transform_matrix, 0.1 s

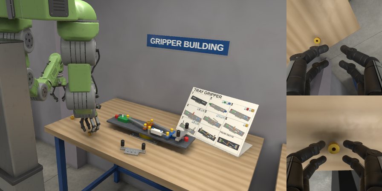R 402 107 890, 0 0 -100, 1 -100 0, 35, tips 19 -25 147, 18 26 146, -18 25 147, -18 -26 147. L 426 402 1010, 0 0 -100, -83 55 0, 23, tips 19 19 146, 18 -19 146, -18 -19 146, -18 18 146. Base. Camera -469 -825 1534, 80 52 -32, 55 -83 4
right matrix: 1.000 0.011 -0.005 0.402 0.011 -1.000 -0.003 0.107 -0.005 0.003 -1.000 0.890; gripper: 0.035; thumb: 0.019 -0.025 0.147; index: 0.018 0.026 0.146; middle: -0.018 0.025 0.147; ring: -0.018 -0.026 0.147
left matrix: -0.552 -0.834 0.000 0.426 -0.834 0.552 0.000 0.402 0.000 0.000 -1.000 1.010; gripper: 0.023; thumb: 0.019 0.019 0.146; index: 0.018 -0.019 0.146; middle: -0.018 -0.019 0.146; ring: -0.018 0.018 0.146
base: 0.000 0.000 0.000

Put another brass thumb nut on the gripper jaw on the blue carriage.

right matrix: 1.000 0.012 -0.003 0.403 0.012 -1.000 -0.002 0.107 -0.003 0.002 -1.000 0.883; gripper: 0.027; thumb: 0.019 -0.023 0.147; index: 0.018 0.024 0.146; middle: -0.018 0.023 0.147; ring: -0.018 -0.024 0.147
left index: 0.018 -0.020 0.146
